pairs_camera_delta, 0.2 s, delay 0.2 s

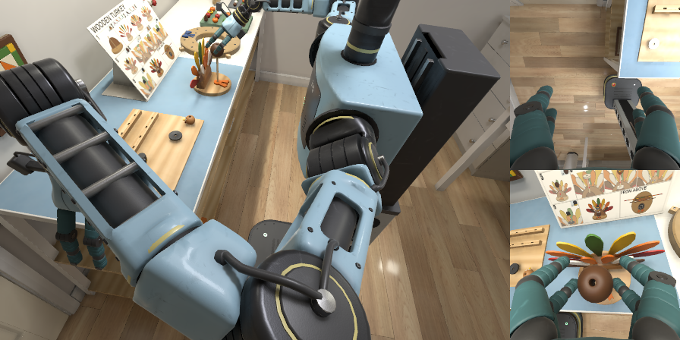R -158 -491 1080, -72 48 50, 14 -61 78, 68, tips 19 -42 131, 19 42 131, -19 32 132, -19 -32 131. L -228 78 432, -8 65 75, 15 -74 66, 112, tips 19 66 131, 19 -66 131, -19 -66 131, -19 66 131. Base. Camera 1468, 8 -65 -75

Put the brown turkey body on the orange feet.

R: position x=-1 y=+6 z=+5 rotation rx=-0.6 ry=-0.5 rz=-0.3 grip=+1 thumb thumb_x=+0 thumb_y=+0 thumb_z=+0 index index_x=+0 index_y=+0 index_z=+0 middle middle_x=+0 middle_y=-9 middle_z=-1 ring ring_x=+0 ring_y=+8 ring_z=-1 | L: position x=+0 y=+0 z=+0 | base forward=+0 left=+0 turn_left=+0.0
